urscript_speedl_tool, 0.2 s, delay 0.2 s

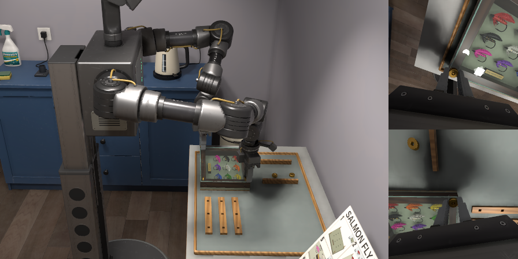R 217 964 1384, 1 100 0, 23 0 -97, 21. L 50 965 1613, -1 100 0, 17 0 -98, 21. Base. Camera 1850, 1 48 88, 100 -1 0

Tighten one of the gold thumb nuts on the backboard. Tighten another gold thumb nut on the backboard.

speedl(in_tool([-0.001, 0.002, 0.000, 0.00, 0.00, 0.00]), a=5) # right
rq_move(172) # right
speedl(in_tool([0.000, 0.000, 0.000, 0.00, 0.00, 0.00]), a=5) # left
rq_move(172) # left
set_base([0.000, 0.000, 0.00])
